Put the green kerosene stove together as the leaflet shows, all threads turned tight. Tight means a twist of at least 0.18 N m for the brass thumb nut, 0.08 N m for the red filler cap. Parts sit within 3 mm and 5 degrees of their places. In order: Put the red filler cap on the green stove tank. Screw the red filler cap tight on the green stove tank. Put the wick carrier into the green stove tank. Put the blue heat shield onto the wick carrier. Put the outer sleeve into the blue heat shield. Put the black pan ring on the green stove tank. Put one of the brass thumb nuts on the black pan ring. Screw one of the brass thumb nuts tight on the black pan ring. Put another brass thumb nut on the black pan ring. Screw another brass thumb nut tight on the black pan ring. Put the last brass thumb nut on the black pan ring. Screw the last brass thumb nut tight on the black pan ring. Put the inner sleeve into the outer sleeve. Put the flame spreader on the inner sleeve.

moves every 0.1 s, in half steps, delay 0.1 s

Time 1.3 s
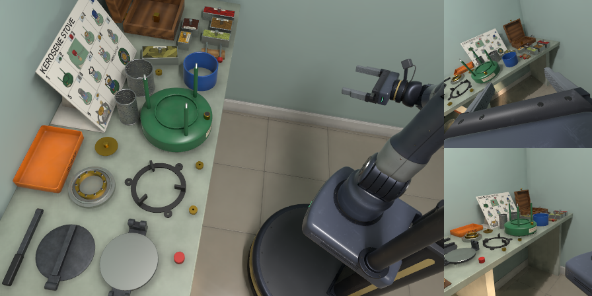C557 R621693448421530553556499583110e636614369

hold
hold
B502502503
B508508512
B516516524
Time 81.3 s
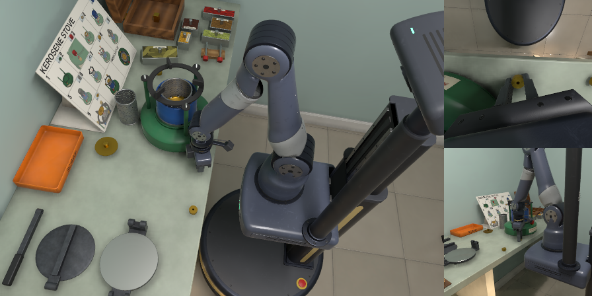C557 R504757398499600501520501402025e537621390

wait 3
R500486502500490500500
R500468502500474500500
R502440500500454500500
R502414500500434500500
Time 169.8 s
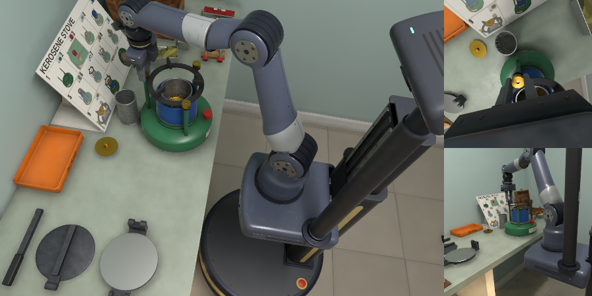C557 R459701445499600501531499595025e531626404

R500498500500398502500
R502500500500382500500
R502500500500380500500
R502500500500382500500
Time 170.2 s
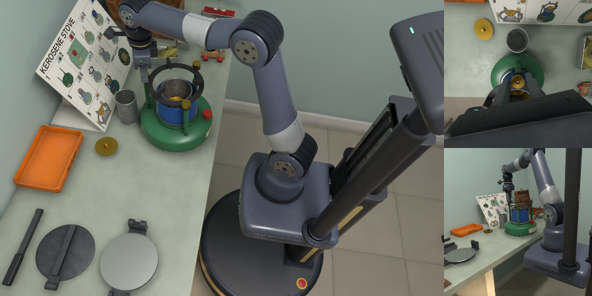C557 R459701445499600501472499596035e531626404

R502498500500382500500
R502498500500382500500
R502498500500380500500
R502500500500382500500
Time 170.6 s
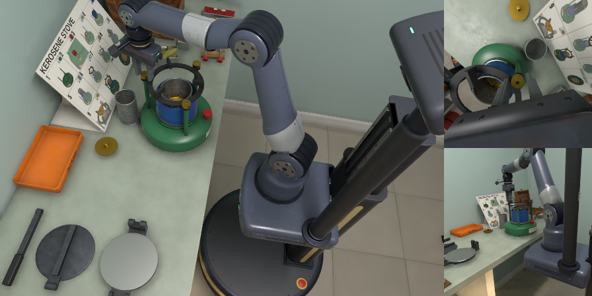C557 R459701445499600501407499538035e531626404

R502500500500382500500
R500500498500382500500
R500498498500382500500
R502498500500382500500
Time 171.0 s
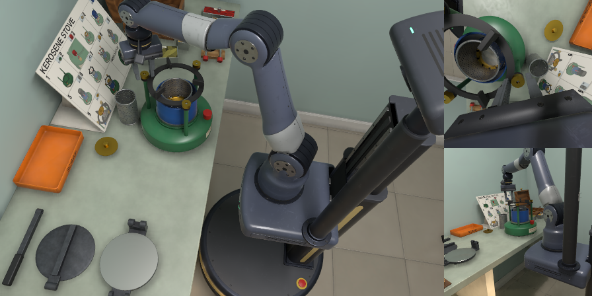C557 R459701445499600501413500451035e531626404

R502498500500384502500
R502498500500380502500
R502500500502382500500
R502500500502382500500
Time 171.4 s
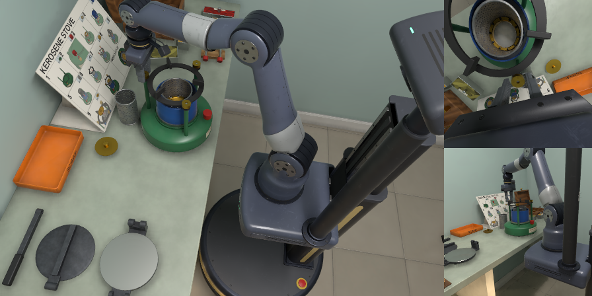C557 R459701445498600501484500401035e532626404

R502498498500384500500
R502498500500384500500
R502500500502382500500
R502500500502382500500
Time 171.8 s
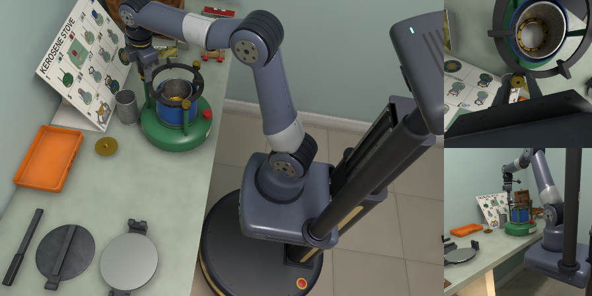C557 R459701445498600501567502426035e532626404

R500498498500380500496
R500498500500382500500
R502498500500398500496
R502498500500482500500
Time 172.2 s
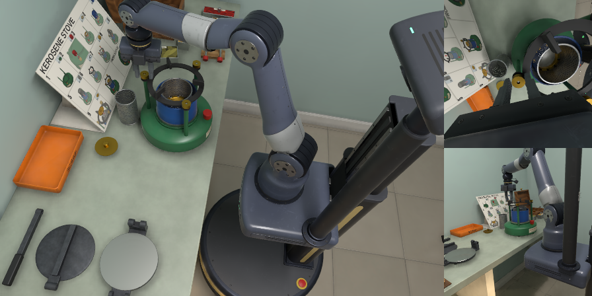C557 R459701445499600501600501507031e531626404

R500500500500572500496
R502500500500610500500
R500500498500616500496
R500500498500620500500
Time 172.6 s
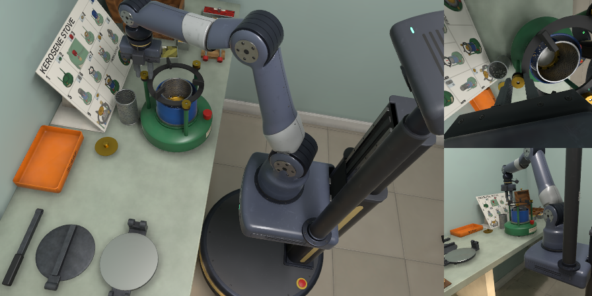C557 R459701445499600501598501479026e531626404

R500500500500620500500
R500500500500618500500
R500500500500616500500
R498500500500616500500
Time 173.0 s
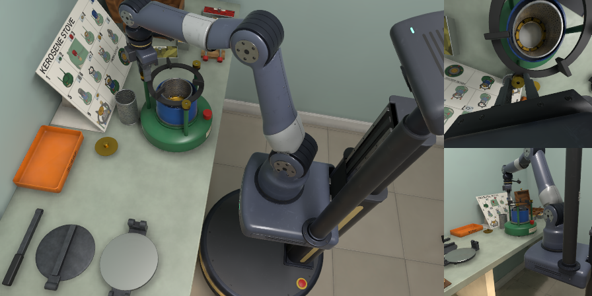C557 R459701445499600501543502410026e532626404

R498500500500618502500
R498500500500620502500
R498500502500620502500
R500500502500620500500
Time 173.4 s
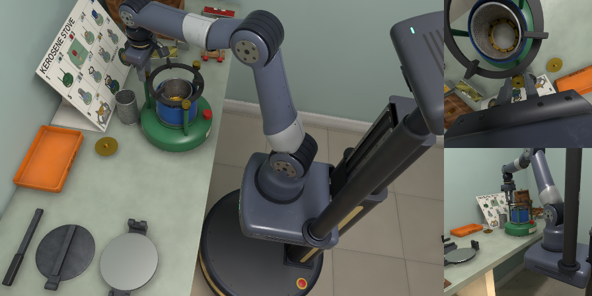C557 R459701445499600501457501410026e532626404

R500500502500618500500
R500500502500616502500
R500500502500620502500
R500500502500618500500
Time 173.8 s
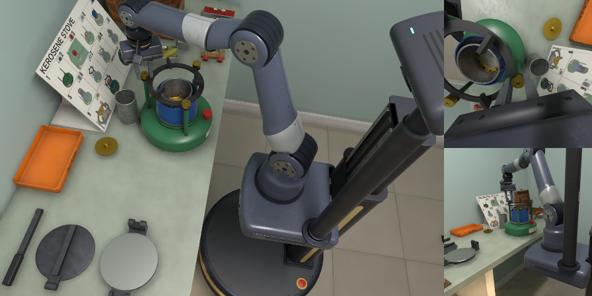C557 R459701445499600501403499477026e531626404

R500500502500618500500
R502500502500618500500
R502500502500620500500
R502500502500618500500
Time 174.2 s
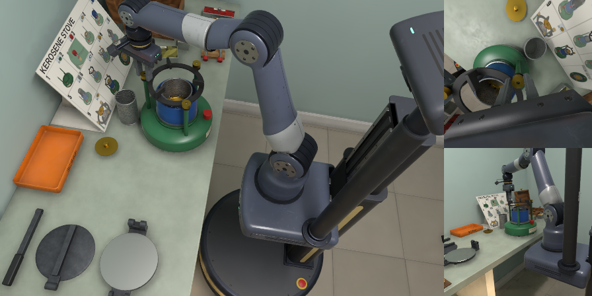C557 R459701445499600501422499563026e531626404

R502500502500616500500
R502500502500620500500
R502500500500612500500
R502500500500570500500
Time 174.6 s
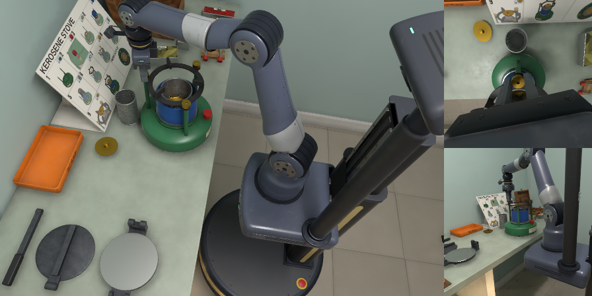C557 R459701445499600501499499600026e531626404

R502500500500522500500
hold
hold
R502500500500450500510
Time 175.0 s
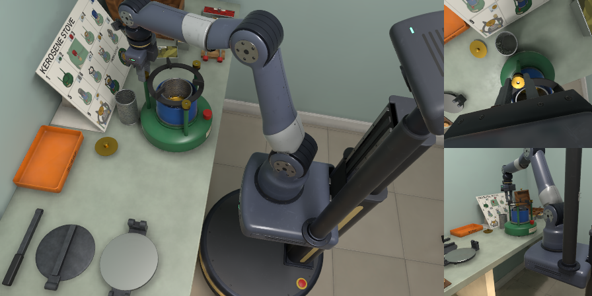C557 R459701445499600501530499595026e531626404

R502500500500400500508
R502500500500384500500
R502498500500384500500
R502498500500382500500
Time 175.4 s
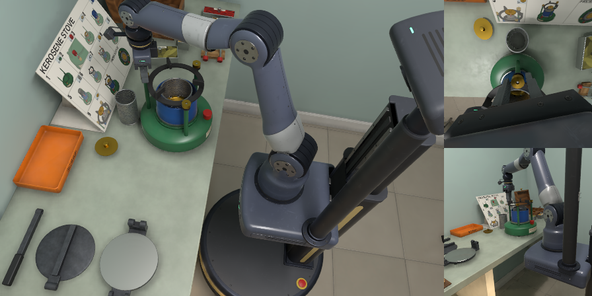C557 R459701445499600501472499596034e531626404

R502498500500382500500
R500498498500382500500
R500498498500380502500
R502500500500382502500
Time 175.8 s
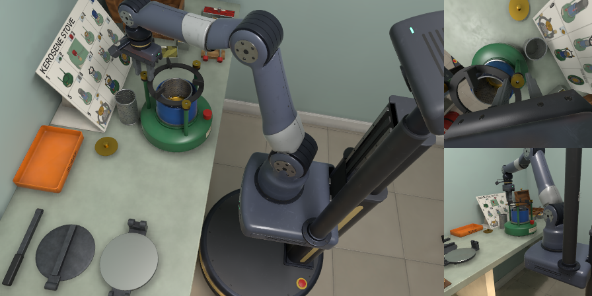C557 R459701445499600501407499538034e531626404

R502500500502382500500
R502498500502384500500
R502498500500380500500
R502500500500380500500
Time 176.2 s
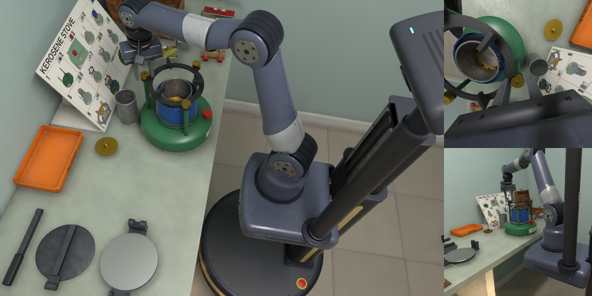C557 R459701445498600501412499452034e532626404

R500500500500382500500
R502498498500380500500
R502498500502380500500
R502498500502382500500
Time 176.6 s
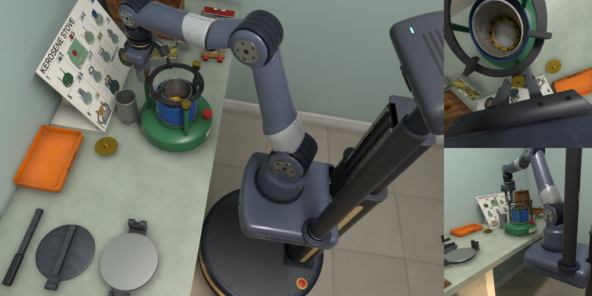C557 R459701445498600501484500401034e531626404

R502500500500384500500
R502500500500384500500
R502498500502382500500
R500498498502382500500
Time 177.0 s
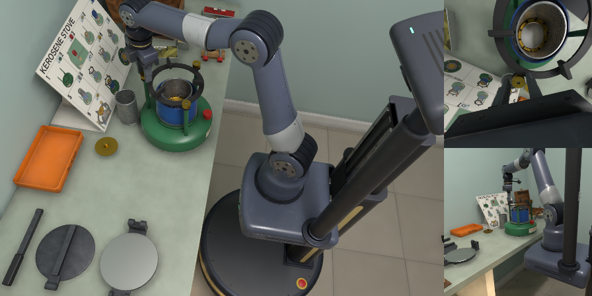C557 R459701445498600501568502426034e531626404

R500500498500382500496
R502500500500380500500
R502498500500398500496
R502498500500482500500
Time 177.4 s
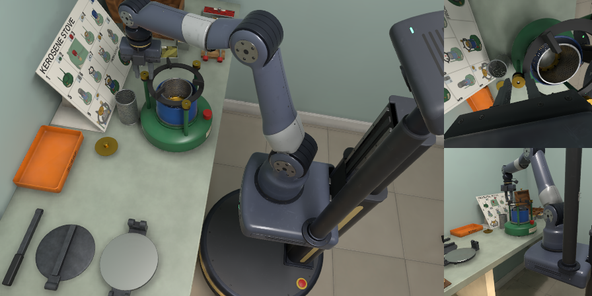C557 R459701445499600501600501507030e531626404

R502500500500568500496
R502500500500612500500
R500500500500618500496
R500500500500620500500
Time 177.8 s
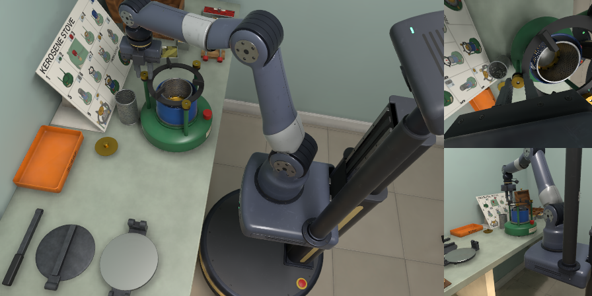C557 R459701445499600501598501479025e531626404

R500500500500620500500
R500500500500616500500
R500500500500620500500
R500500500500620500500
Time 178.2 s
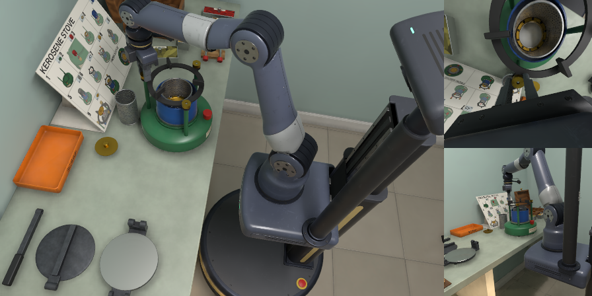C557 R459701445499600501544502410025e532626404

R500500500500618500500
R500500500500618500500
R500500502500620500500
R500500502500620500500
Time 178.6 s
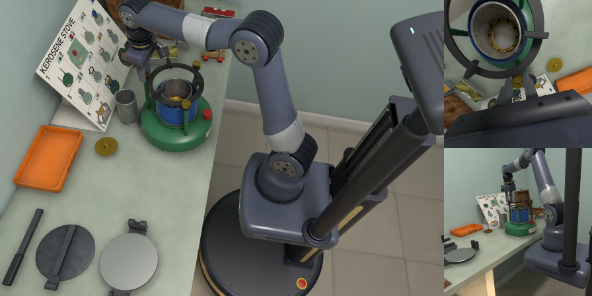C557 R459701445499600501458501409025e532626404

R500500502500620502500
R500500502500618502500
R500500502500618500500
R500500502500616500500
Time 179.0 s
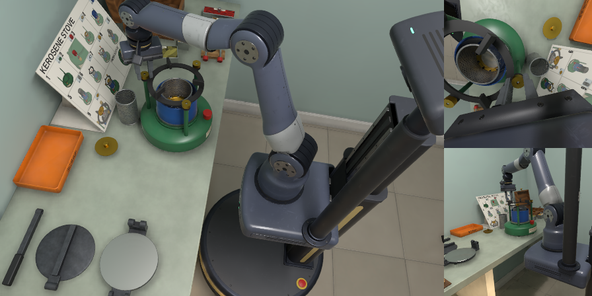C557 R459701445499600501402499478025e531626404

R500500502500618500500
R502500502500620500500
R502500502500618500500
R502500502500620500500
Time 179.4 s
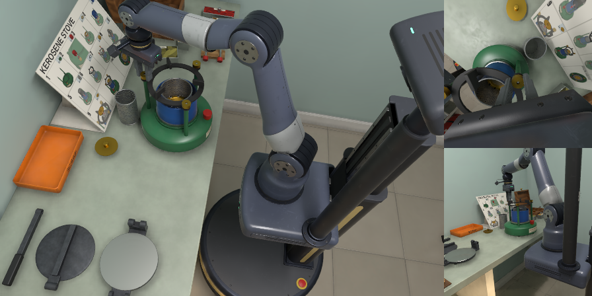C557 R459701445499600501421498562025e531626404

R502500502500618500500
R502500502500618500500
R502500500500612500500
R502500500500568500500
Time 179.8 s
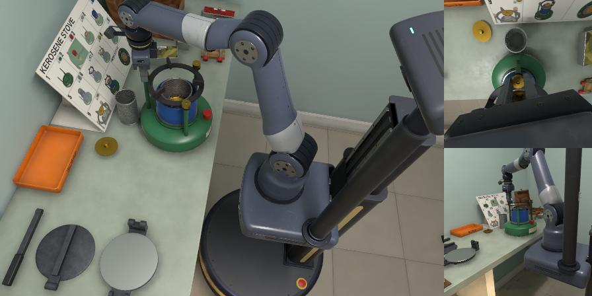C557 R459701445499600501500499600025e531626404

R502498500500522500500
hold
hold
R502498500500450500510
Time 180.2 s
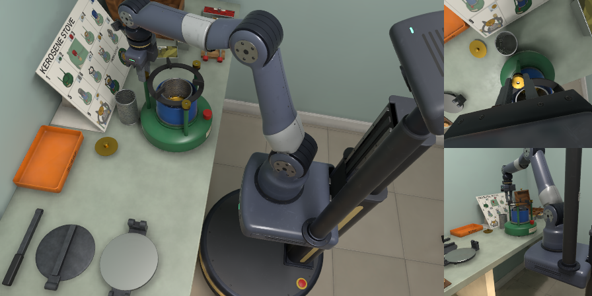C557 R459701445499600501530499595025e531626404

R502498500500400500500
R502500500500384500500
R502500500500382500500
R502500500500380500500
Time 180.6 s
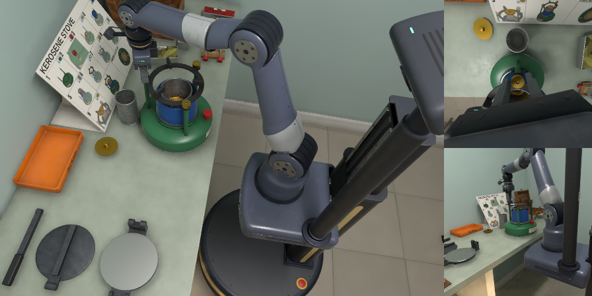C557 R459701445499600501472499596035e531626404

R502498500500382502500
R502498498500384502500
R502498498500380500500
R500500500500382500500
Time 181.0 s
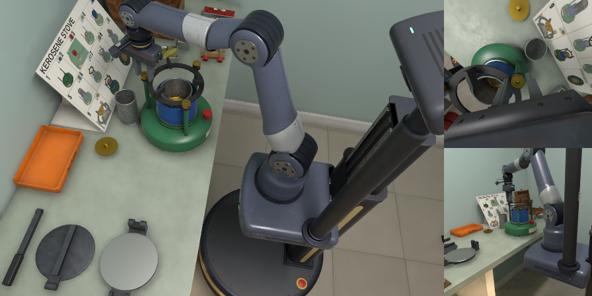C557 R459701445498600501407498537035e532626404

R500500500500380500500
R502498500502384500500
R502498500502382500500
R502498500500380500500
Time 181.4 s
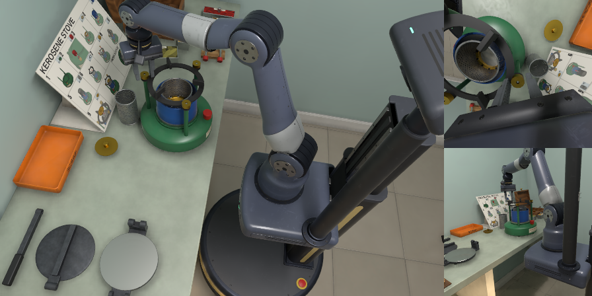C557 R459701445498600501413499452035e532626404

R500500500500382500500
R502500500500382500500
R502498498500382500500
R502498500500384500500
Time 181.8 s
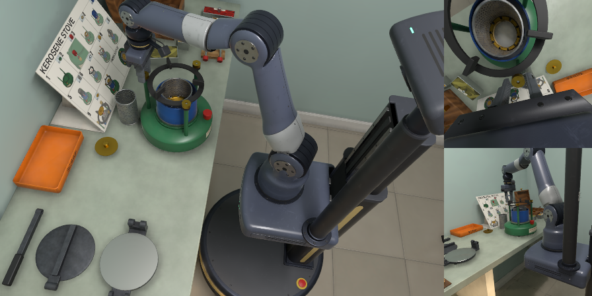C557 R459701445498600501485501401035e531626404

R502498500502382500500
R502500500502380500500
R500500498500384500500
R500500500500384500500
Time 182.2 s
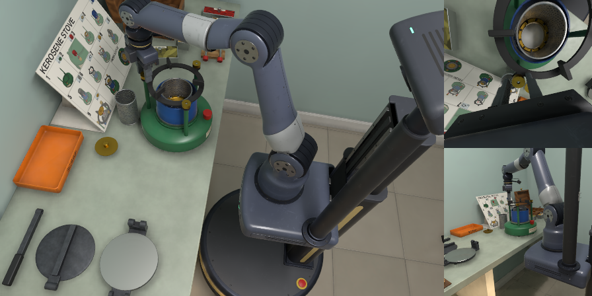C557 R459701445499600501568502427035e532626404

R502498500500380500496
R502498500502382500500
R502498500502398500496
R502498498500482500500
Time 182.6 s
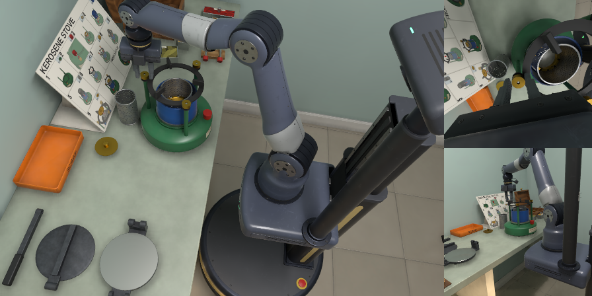C557 R459701445499600501600501507031e531626404

R500498500500570500496
R500500500500610502500
R500500500500620502500
R500500500500620500500
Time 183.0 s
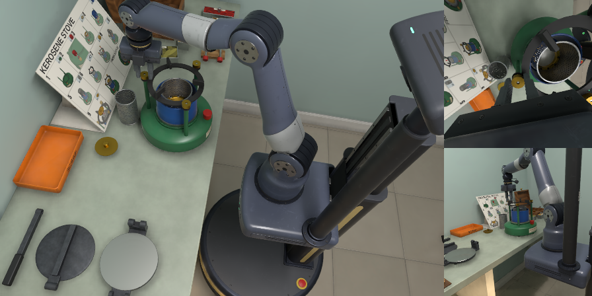C557 R459701445499600501598502479026e531626404

R500500500500618500506
R500500500498618502500
R500500500498620502500
R500500500500616500500
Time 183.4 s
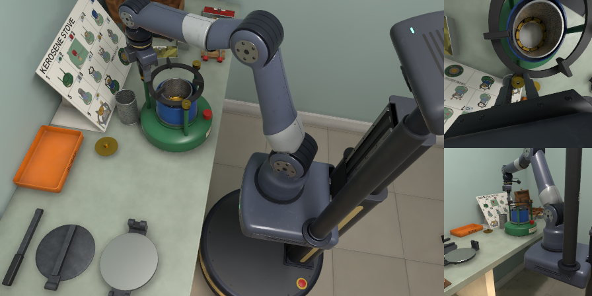C557 R459701445499600501543502410026e532626404

R500498500500616500500
R500498500500620500500
R500498502500620500500
R500498502500618502500
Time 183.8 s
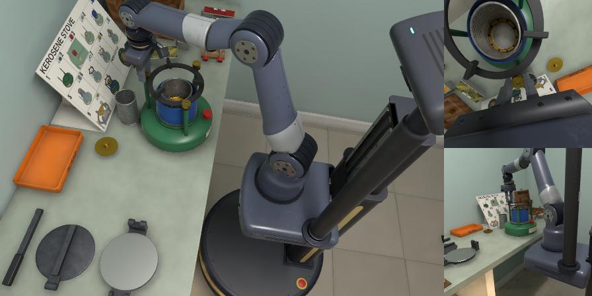C557 R459701445499600501456501410026e531626404

R500498502500620502500
R500498502500618500500
R500498502500618500500
R500498502500618502500
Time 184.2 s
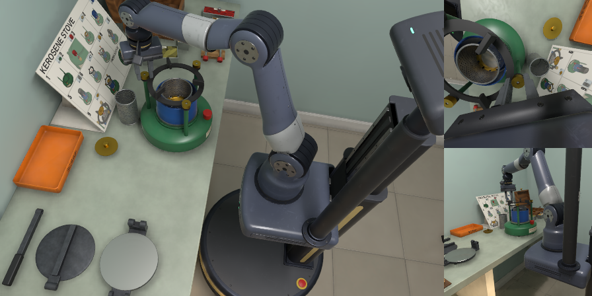C557 R459702445499600501403499477026e531626404

R500498502500618500500
R502498502500618500500
R502498502502620500500
R502498502502620500500
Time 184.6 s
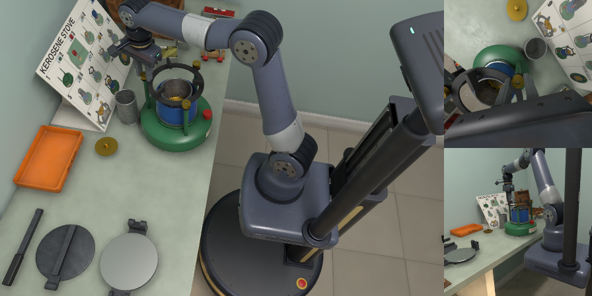C557 R459702445499600500421499561026e531626404

R502498502500618500500
R500498500500620500500
R500500500500610500506
R500500500500572502500
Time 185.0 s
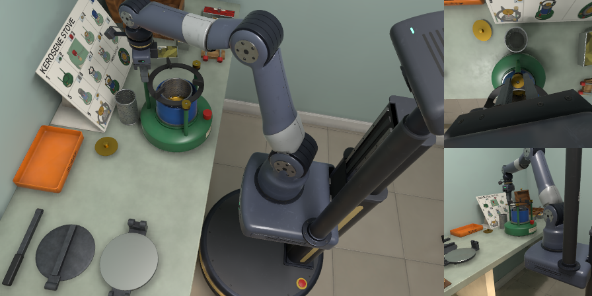C557 R459702445499600501499499600025e531626404

hold
R502500500500506500500
hold
hold
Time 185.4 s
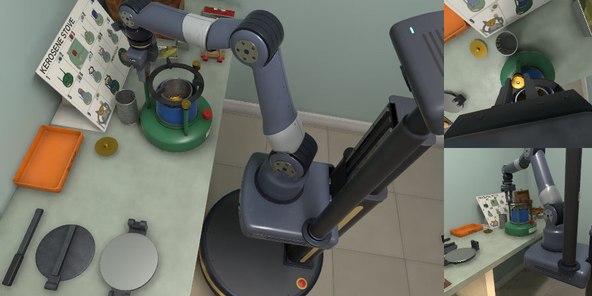C557 R459702445498600501530500595025e532626404

hold
R502498500500460500510
R502498500502418500509
R502498500502406500500
R500500500500404500500
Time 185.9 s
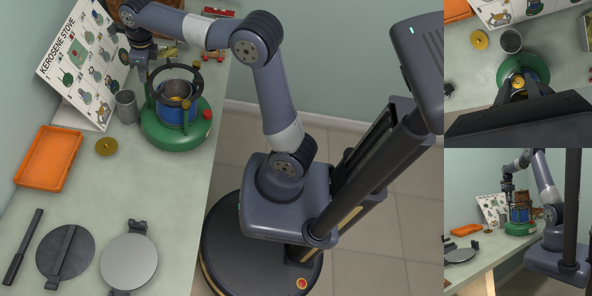C557 R459701445498600501500499600034e532626404

R500500500500404500500
R502498500500412500495
R502498498500444500500
R502498500500478500495
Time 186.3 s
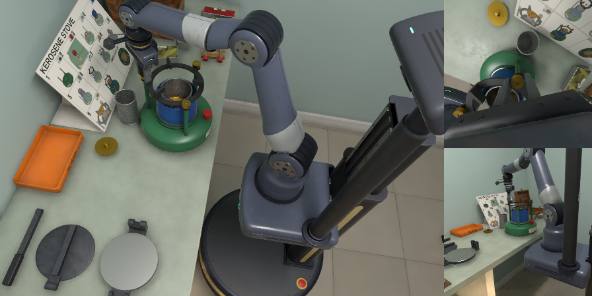C557 R459702445499600501435498576029e531626404

hold
R500498500500502500495
hold
R500498500500506500495
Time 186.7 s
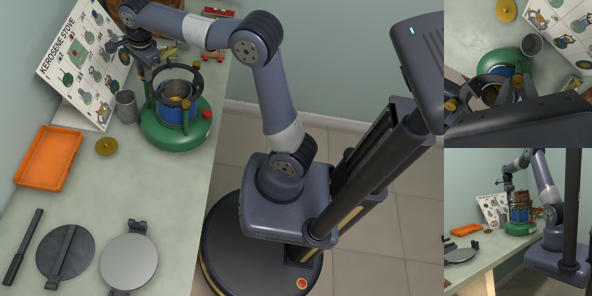C557 R459702445499600501428498570026e531626404

R500498500500534500504
R500498500500564500500
R502498500500578502500
R502500502500584502500
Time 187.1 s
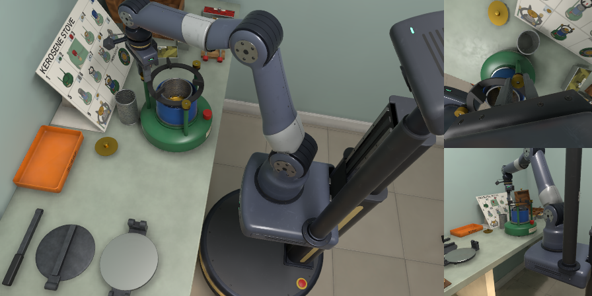C557 R459701445499600501447499585025e531626404

R502500500500584500500
R500500500500578500504
R500498500500548500500
R502498500
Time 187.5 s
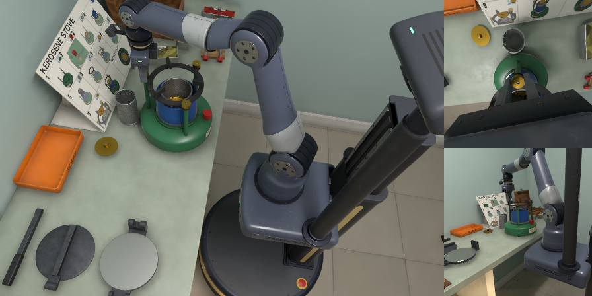C557 R459702445498600501505499600026e531626404

R502498500500502500500
R502498500500500500504
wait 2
R502498500500500500510
R502498500500500500509
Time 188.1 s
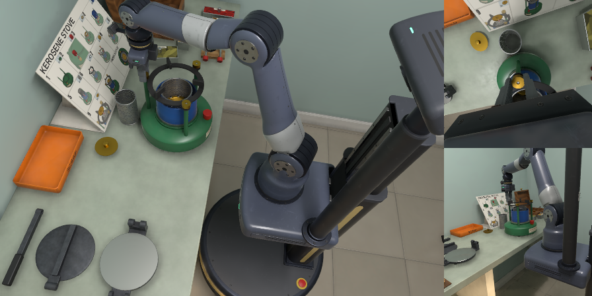C557 R459702445498600501512499599025e531626404

hold
hold
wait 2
R502488500500498500500
R500474500502488498505
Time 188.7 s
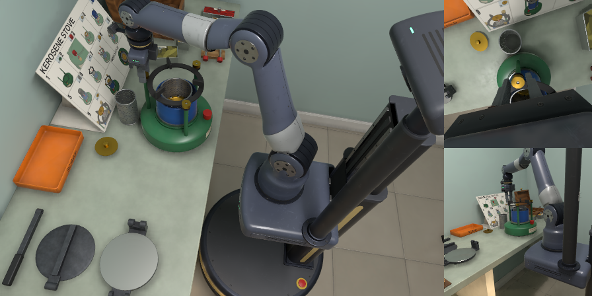C557 R459701445499600501512499599034e531626404

R496466501505452497500
R490464500507418495506
R488474502509400493500
R488486502510396491505
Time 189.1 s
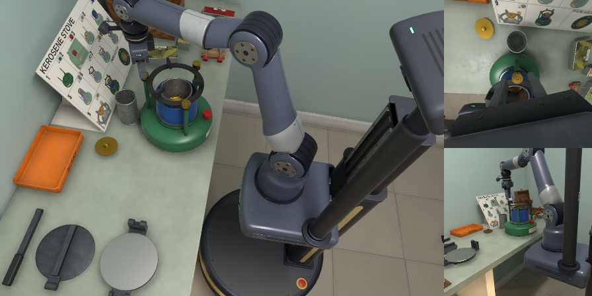C557 R457694445500600505469495595045e531626403

R486494502508396487500
R486496502507394485505
R488498502505396483500
R488500502505396481505
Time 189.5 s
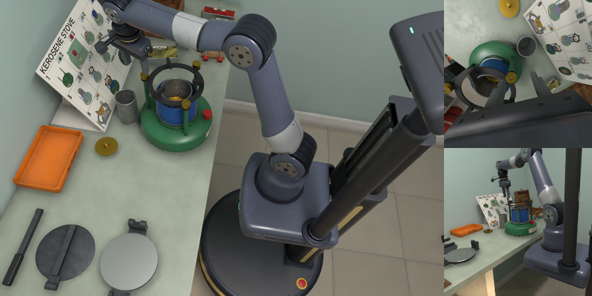C557 R454693445503599514410497543055e528627402

R487502504506394479500
R488504502504396478505
R488504502502398476500
R488504502502400474505
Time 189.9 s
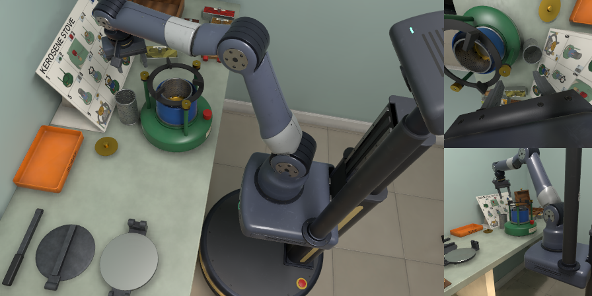C557 R451694446506597522407514466065e525629401

R486504502503398470500
R486506502501398468505
R488508502500398465500
R488508502500400464505
